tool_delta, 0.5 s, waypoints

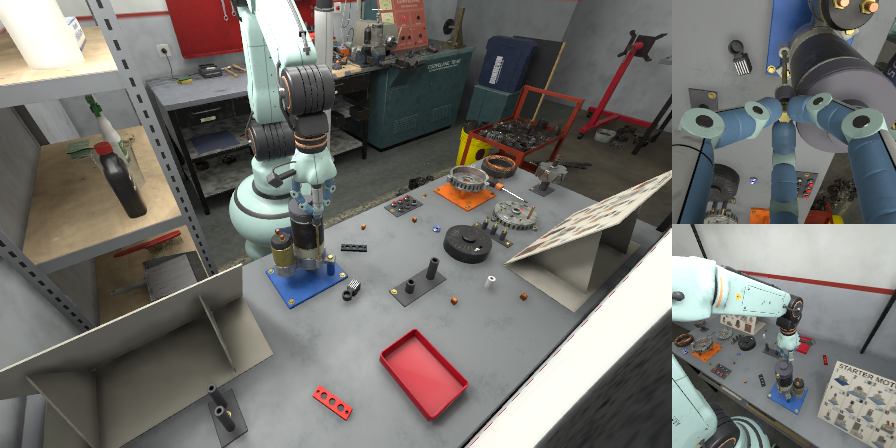R -49 401 522, 0 100 0, -23 0 97, 6, tips 0 -10 146, 10 5 146, -10 6 146. Base. Camera 658, -1 65 76, 100 1 0

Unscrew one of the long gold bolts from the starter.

R499500500500500500510t500496500i504502500m496502500 B501499500
